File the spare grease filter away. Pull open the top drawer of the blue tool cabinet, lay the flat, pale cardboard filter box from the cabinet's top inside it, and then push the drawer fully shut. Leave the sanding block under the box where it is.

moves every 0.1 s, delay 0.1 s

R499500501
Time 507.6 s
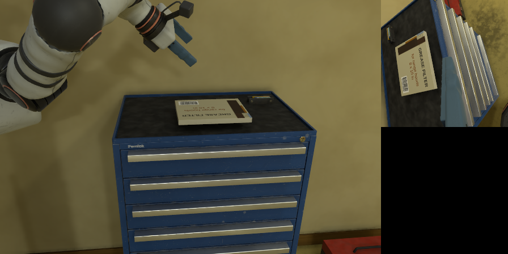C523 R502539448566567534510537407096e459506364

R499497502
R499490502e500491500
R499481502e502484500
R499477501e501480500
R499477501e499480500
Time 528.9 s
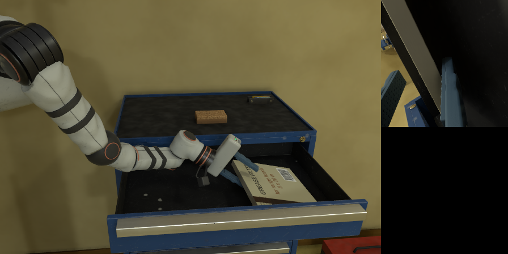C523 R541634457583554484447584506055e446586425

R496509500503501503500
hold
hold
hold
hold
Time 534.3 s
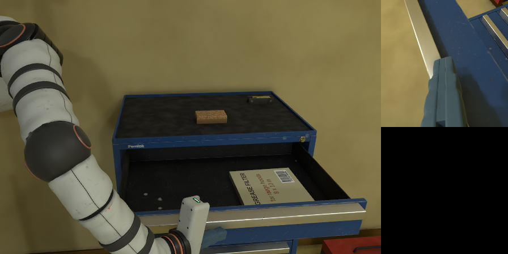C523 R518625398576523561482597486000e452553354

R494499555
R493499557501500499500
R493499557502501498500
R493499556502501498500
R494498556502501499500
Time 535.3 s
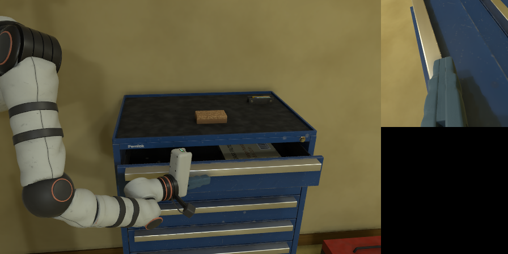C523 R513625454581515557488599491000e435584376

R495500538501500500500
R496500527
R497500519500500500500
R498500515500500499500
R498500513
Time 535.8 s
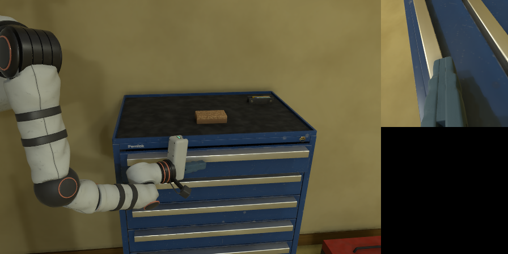C523 R511625473582514556489599492000e431591392

R498500513501500500500
R498500508
hold
hold
hold
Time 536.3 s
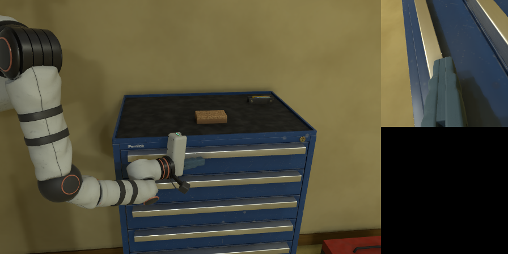C523 R510625478582513556489599493000e431592396

hold
hold
hold
R500501500
hold
hold
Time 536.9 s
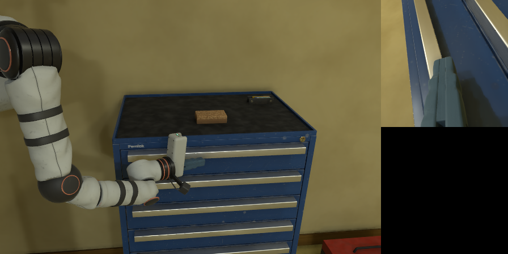C523 R510625477582513556489599493000e431592396

hold
R498500493500500500540
R496499483500500500540
R494496475500500500540
R492493471500500500540
R491489472500500499540
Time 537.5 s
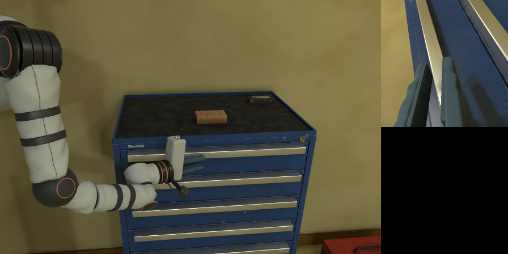C523 R509624471582513556489599493032e430590390

R490487475500500499540
R492489481500501499534
R494492488
R497496494
R499499499500500500500
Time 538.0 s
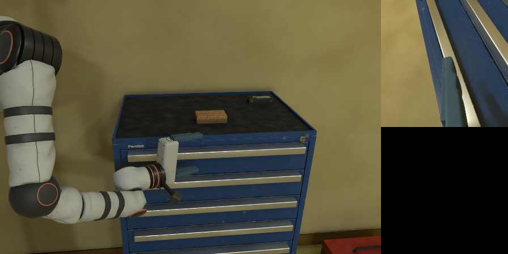C523 R504619458582512556489599493095e427585376

R500500501
hold
hold
hold
hold
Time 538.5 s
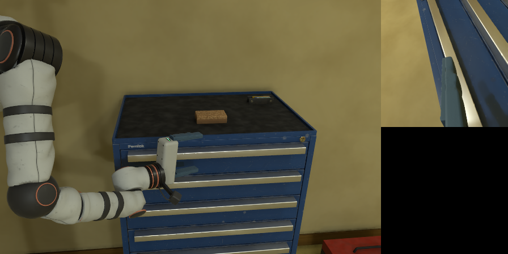C523 R504619457582513556489599493095e428585376

hold
hold
hold
hold
hold
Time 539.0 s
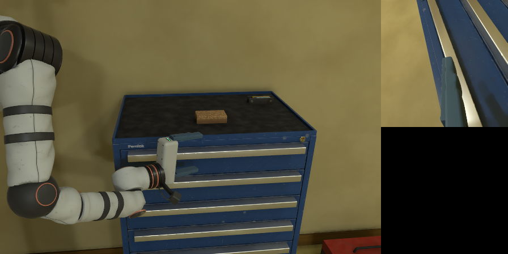C523 R504619457582513556489599493095e428585376

done
